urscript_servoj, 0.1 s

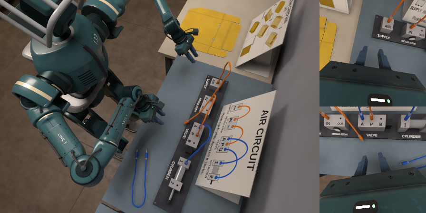R joints 87 28 -94 123 55 -84 82, 424 -38 994, 48 9 -87, 26 -97 4, 32. L joints 81 87 -98 130 -133 53 -123, 436 347 971, 61 -1 -79, -1 -100 0, 32. Torso joints 438. Base. Camera 604 -342 1836, -22 38 -90, 91 41 -5
servoj([1.5123, 0.4917, -1.6438, 2.1512, 0.9610, -1.4734, 1.4359]) # right
rq_move(180) # right
servoj([1.4130, 1.5148, -1.7034, 2.2622, -2.3188, 0.9257, -2.1435]) # left
rq_move(182) # left
set_torso([0.438])
set_base([0.000, 0.000, 0.0000])

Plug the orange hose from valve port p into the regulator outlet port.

servoj([1.5190, 0.2889, -1.6629, 1.9228, 0.9844, -1.5419, 1.4050]) # right
servoj([1.4129, 1.5151, -1.7037, 2.2618, -2.3187, 0.9244, -2.1441]) # left
